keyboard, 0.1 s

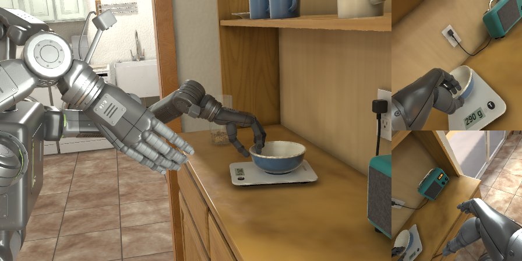R -65 186 742, 46 53 72, 58 43 -69, 96, tips 15 -12 123, 21 106 124, 4 106 125, -13 107 122, -28 104 102. L 129 358 1168, 33 94 -5, -93 34 13, 17, tips 16 -29 124, 21 -61 126, 4 -59 125, -12 -57 122, -28 -59 110. Camera 438, -2 24 97, 100 7 0

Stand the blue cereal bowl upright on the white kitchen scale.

L> a4 r8 s3 q1 z20 thumb 0 -3 1 middle 0 -2 0 ring 0 2 0
